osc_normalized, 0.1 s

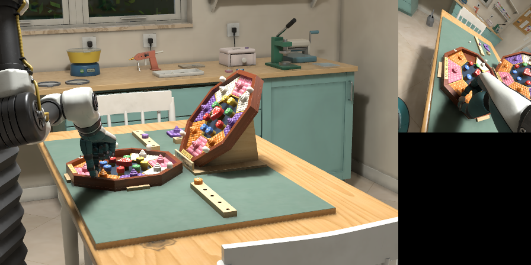R 254 -278 842, 0 0 -100, 100 -2 0, 4, tips 15 34 124, 16 61 126, 7 45 63, -10 42 56, -22 42 51. Base. Camera -1301 -821 1331, 96 17 -24, 17 -99 -2

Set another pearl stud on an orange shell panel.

[0.008, -0.006, 0.047, 0.000, 0.000, 0.000, 0.81, 0.000, -0.017, 0.000, -0.001, 0.016, 0.001, 0.000, 0.000, 0.000, 0.000, 0.000, 0.000, 0.000, 0.000, 0.000, 0.000, 0.000, 0.000]
